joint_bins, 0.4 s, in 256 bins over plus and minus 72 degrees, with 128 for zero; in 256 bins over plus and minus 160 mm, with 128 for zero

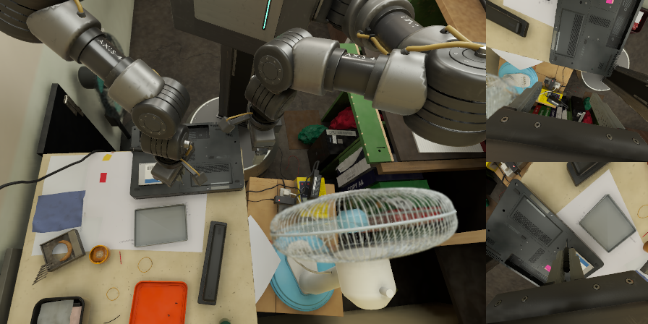R joints 108 -2 -120 94 -58 16 -76, 497 -15 858, 0 0 -100, 99 -13 0, 10. L joints 115 21 -107 137 -68 10 139, 370 148 927, 0 -1 -100, -91 -42 0, 92. Torso joints 663. Base. Camera 681 157 1529, -38 -3 -92, -32 94 10

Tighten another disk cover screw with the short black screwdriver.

121 131 140 126 114 122 214 0 128 128 128 128 128 128 128 214 128 128 128 128
